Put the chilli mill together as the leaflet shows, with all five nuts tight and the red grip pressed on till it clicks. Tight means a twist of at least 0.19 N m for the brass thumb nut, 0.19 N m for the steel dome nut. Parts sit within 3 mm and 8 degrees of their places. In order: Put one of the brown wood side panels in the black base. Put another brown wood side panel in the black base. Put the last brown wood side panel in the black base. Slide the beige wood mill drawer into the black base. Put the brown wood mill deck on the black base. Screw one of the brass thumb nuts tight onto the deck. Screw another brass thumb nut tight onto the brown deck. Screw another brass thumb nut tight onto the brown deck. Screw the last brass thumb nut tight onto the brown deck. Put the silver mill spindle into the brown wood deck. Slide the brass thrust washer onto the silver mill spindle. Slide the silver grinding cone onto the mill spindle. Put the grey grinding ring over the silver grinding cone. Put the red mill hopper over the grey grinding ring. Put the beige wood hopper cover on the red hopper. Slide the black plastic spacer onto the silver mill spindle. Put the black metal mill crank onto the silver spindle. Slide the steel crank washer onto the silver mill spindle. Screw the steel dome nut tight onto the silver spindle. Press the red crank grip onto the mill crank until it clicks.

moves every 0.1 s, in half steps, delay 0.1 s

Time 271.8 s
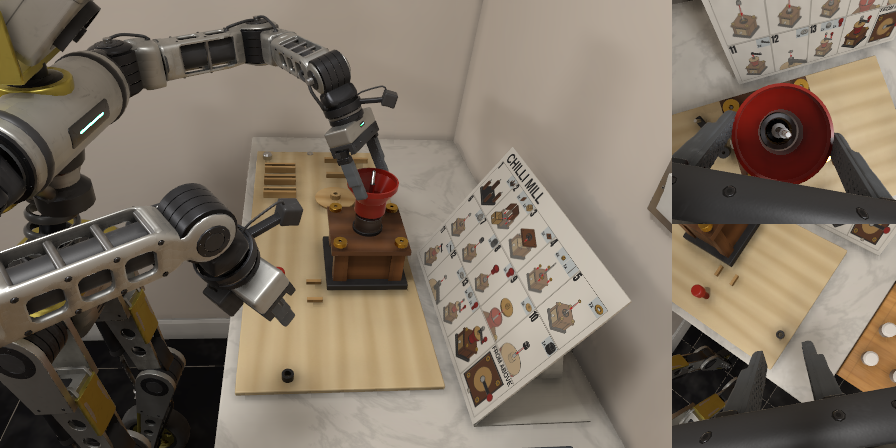C536 R488623372530588536576500435038e413576309 L525625457543588480457500410095e465584529

hold
hold
hold
L500502500
L498504501
L498510501
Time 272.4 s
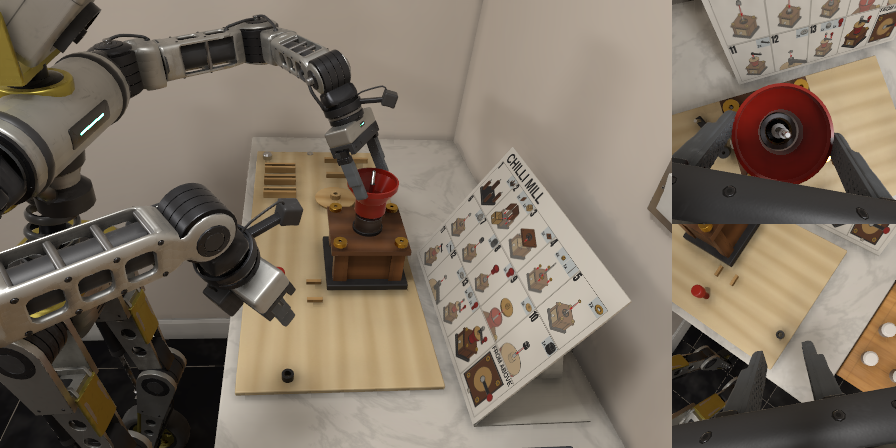C536 R488622372530588536576500435038e413576309 L525625456543588480457500410095e465584529

L500514500
L500520500
L498524501
L498528501
L500524500
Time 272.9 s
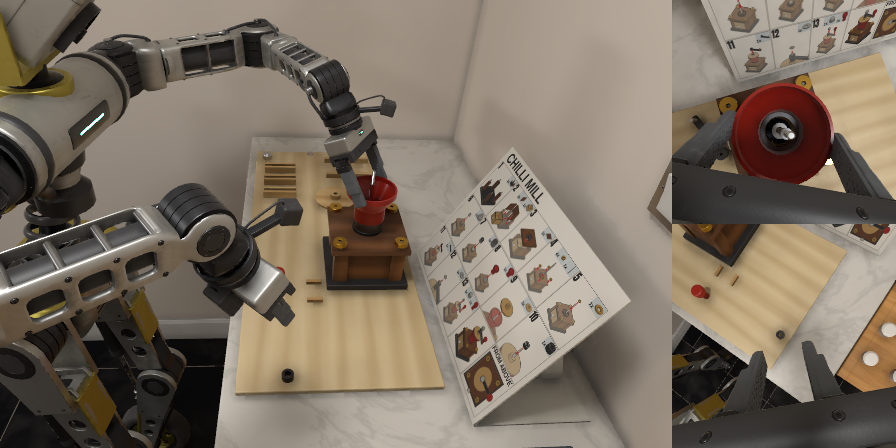C536 R488623372530588536576500435038e413576309 L525629457543588480457500410095e465586529

L500516500
L500508500
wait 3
L499500498
hold
L498500496
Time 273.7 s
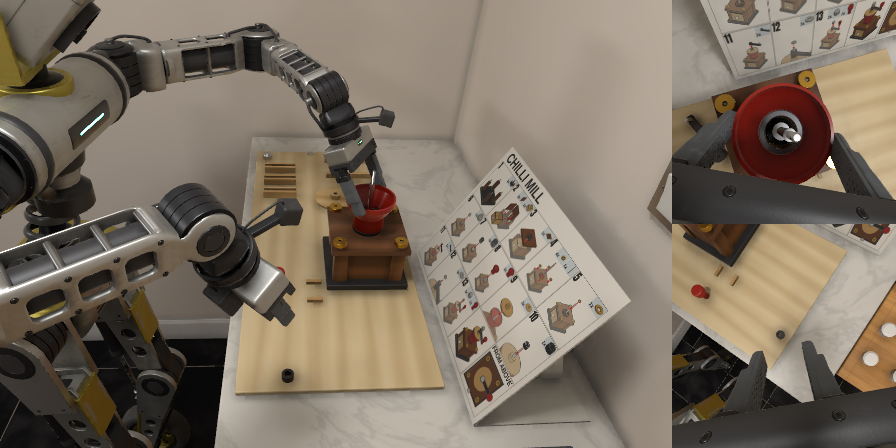C536 R488622372530588536576500435038e413576309 L525634457543588480457500410095e465588529

hold
hold
hold
L500500500500500500513
hold
hold
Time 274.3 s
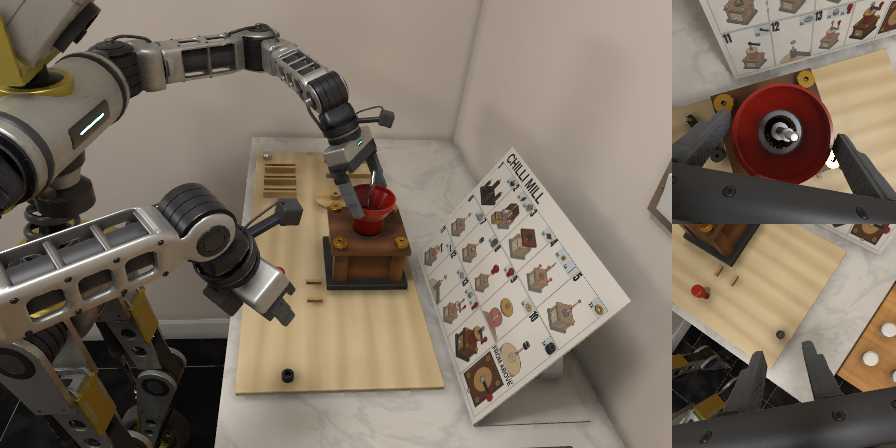C536 R488622372530588536576500435038e413576309 L525634456543588480457500410108e465588529

hold
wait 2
L496490502
L489480505
L480462509
L474450516
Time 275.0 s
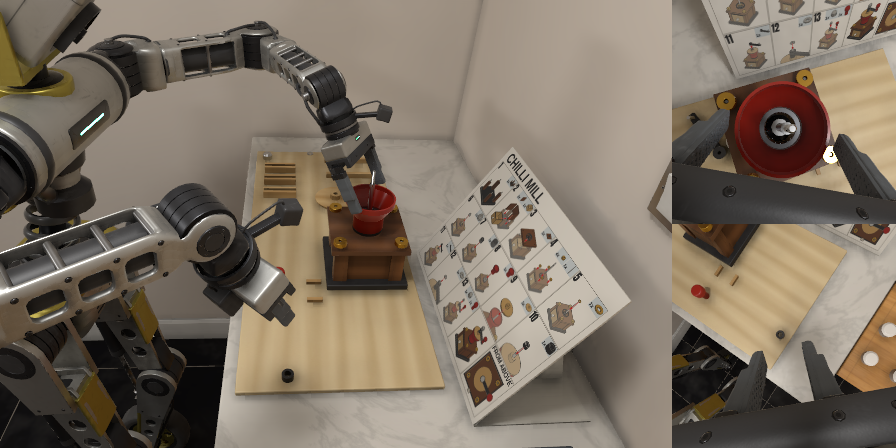C536 R488623372530588536576500435038e413576309 L523631457543588480457500410108e464587530

L472454530500502500500
L470470545500506500500
L475502565500508500500
L482532581501510502500
L486554594501512502500
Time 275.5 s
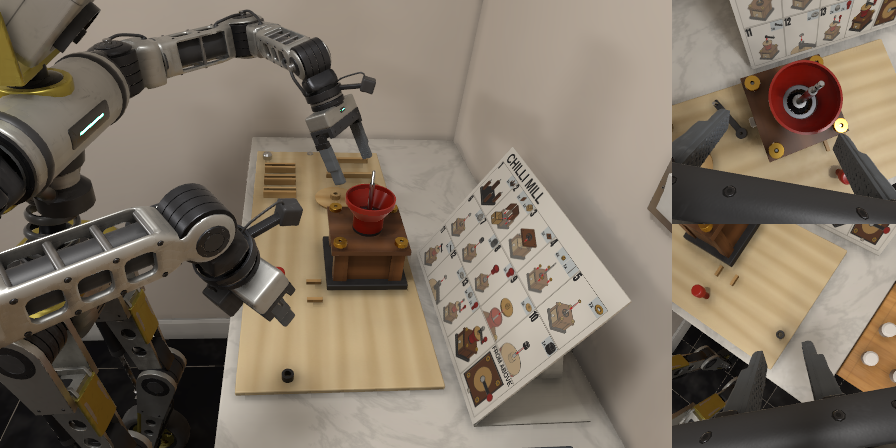C536 R488622372530588536576500435038e413576309 L516624469542588478453500412108e456584540

L487564601500514500500e424520559
L487568601500514500500
L487568601500514500500
L490570602500514500500
L490568597500514500500
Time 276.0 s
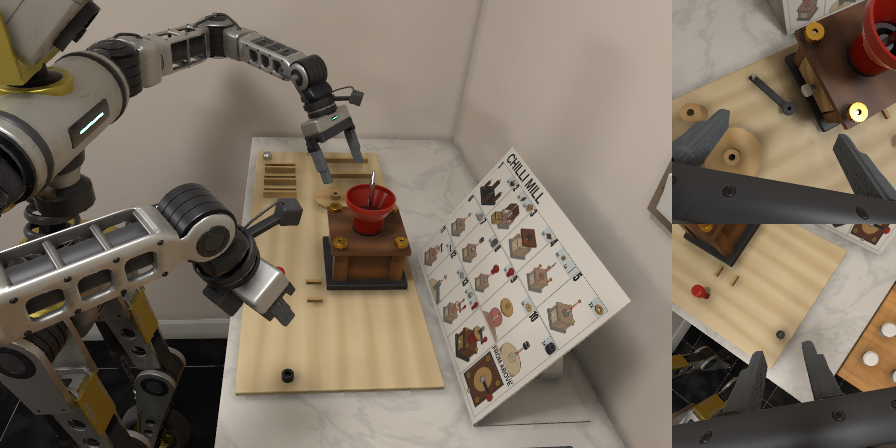C536 R488622372530588536576500435038e413576309 L513640494539588473443500418108e437590555

L489562582501512502500
L492554563500508500500
L494538540500504500500
L497524521500502500500
L499512507
